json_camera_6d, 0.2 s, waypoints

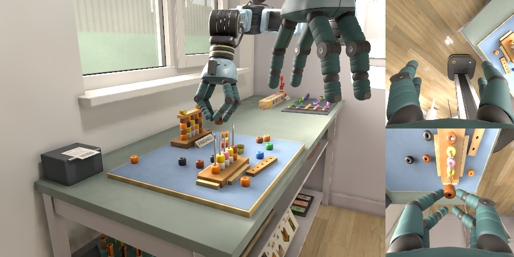R 55 -31 713, -10 99 2, 86 10 -50, 17, tips 19 -16 131, 19 17 131, -19 11 129, -19 -11 129. L 155 -59 384, 4 97 26, -23 -24 94, 112, tips 19 66 131, 19 -66 131, -19 -66 131, -19 66 131. Base. Camera 337, -4 -97 -26
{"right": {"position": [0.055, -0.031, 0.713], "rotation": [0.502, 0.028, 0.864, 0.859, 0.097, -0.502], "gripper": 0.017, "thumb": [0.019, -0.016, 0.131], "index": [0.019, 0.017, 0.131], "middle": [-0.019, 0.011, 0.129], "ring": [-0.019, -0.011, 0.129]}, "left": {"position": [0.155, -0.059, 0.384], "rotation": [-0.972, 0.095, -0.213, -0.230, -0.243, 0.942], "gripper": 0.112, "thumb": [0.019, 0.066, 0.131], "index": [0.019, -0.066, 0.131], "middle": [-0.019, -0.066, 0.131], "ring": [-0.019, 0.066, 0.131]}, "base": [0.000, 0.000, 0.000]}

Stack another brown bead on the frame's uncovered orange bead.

{"right": {"position": [0.045, -0.024, 0.689], "rotation": [0.516, 0.040, 0.856, 0.849, 0.106, -0.517], "gripper": 0.003, "thumb": [0.019, -0.011, 0.129], "index": [0.019, 0.008, 0.128], "middle": [-0.019, 0.010, 0.129], "ring": [-0.019, -0.010, 0.129]}, "left": {"position": [0.155, -0.059, 0.384], "rotation": [-0.972, 0.095, -0.213, -0.230, -0.244, 0.942], "gripper": 0.112, "thumb": [0.019, 0.066, 0.131], "index": [0.019, -0.066, 0.131], "middle": [-0.019, -0.066, 0.131], "ring": [-0.019, 0.066, 0.131]}, "base": [0.000, 0.000, 0.000]}
